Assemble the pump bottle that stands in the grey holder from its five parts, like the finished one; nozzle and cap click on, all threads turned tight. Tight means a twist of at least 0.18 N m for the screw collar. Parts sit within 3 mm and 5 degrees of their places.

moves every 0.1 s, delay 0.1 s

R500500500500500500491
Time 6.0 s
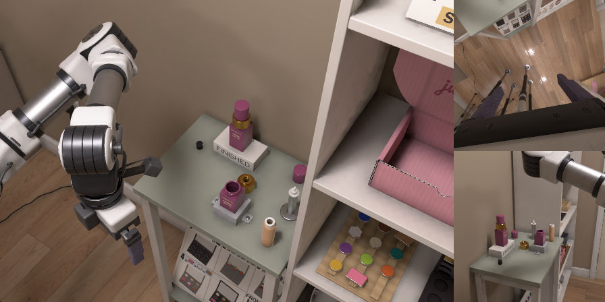C551 R447693360500600500568500427110e436664445

R506500504e495497504
R515500509500500500473e489492507
R528501517500501500500e481486512
R540501523500503500467e482490512
R548502528500507500500e489500510
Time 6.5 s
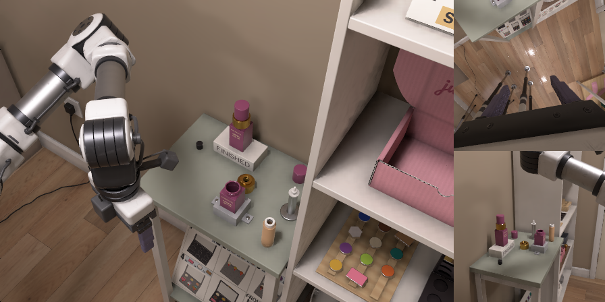C551 R455694365500600500568500426076e432661448

R550504530500510500477e492499506
R551506530500512500500e497503504
R550508530500514499492e502508502
R550512529500517499500e506511500
R550515529501518499500e507509498
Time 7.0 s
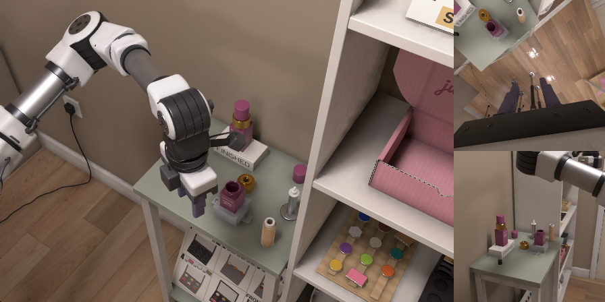C551 R477696378499600500554500416042e429662451

R548519528501519499500e506503496
R547523528500519499500e508505495
R544528526500518499500
R542535524500517499500
R537541521501516499500
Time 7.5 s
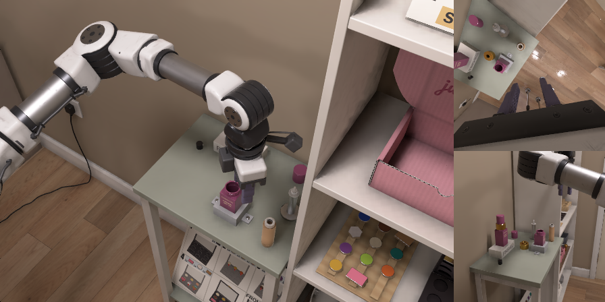C551 R501706393499600499525500403042e433666449

R531546518501514500500
R524550513501511500500
R518554509500508499500
R511551505500505499500
R505542503
